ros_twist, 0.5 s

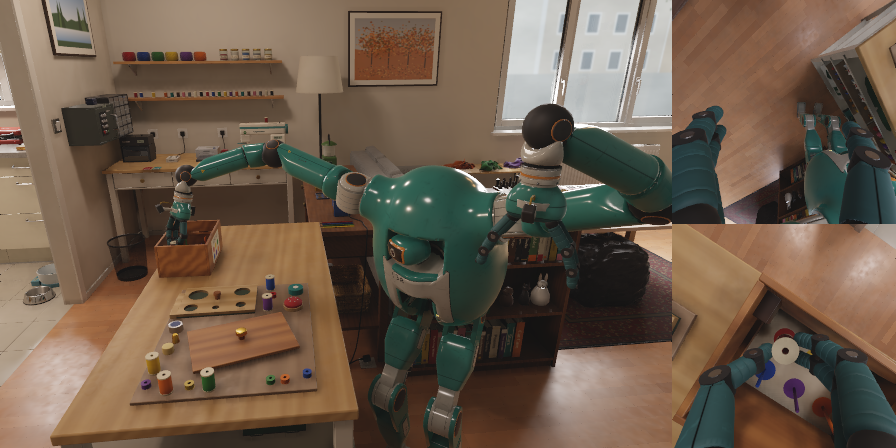R 341 -781 98, 28 -8 -96, -25 -97 1, 20, tips 0 -19 146, 12 19 147, -12 17 147. L 425 324 335, 0 0 -100, 0 -100 0, 126, tips 0 75 145, 12 -74 147, -12 -74 147. Base. Camera 1168 437 662, -78 -53 -34, -56 83 -1

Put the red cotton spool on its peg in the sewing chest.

right_twist: {linear: {x: 0.002, y: -0.001, z: -0.077}, angular: {x: 0.00, y: 0.00, z: 0.00}}
right_gripper: {position: 0.005}
right_thumb: {thumb_x: 0.000, thumb_y: 0.000, thumb_z: 0.000}
right_index: {index_x: 0.000, index_y: 0.000, index_z: 0.000}
right_middle: {middle_x: 0.000, middle_y: 0.000, middle_z: 0.000}
left_twist: {linear: {x: 0.000, y: 0.000, z: 0.000}, angular: {x: 0.00, y: 0.00, z: 0.00}}
left_gripper: {position: 0.126}
left_thumb: {thumb_x: 0.000, thumb_y: 0.000, thumb_z: 0.000}
left_index: {index_x: 0.000, index_y: 0.000, index_z: 0.000}
left_middle: {middle_x: 0.000, middle_y: 0.000, middle_z: 0.000}
cmd_vel: {linear: {x: 0.000, y: 0.000}, angular: {z: 0.000}}
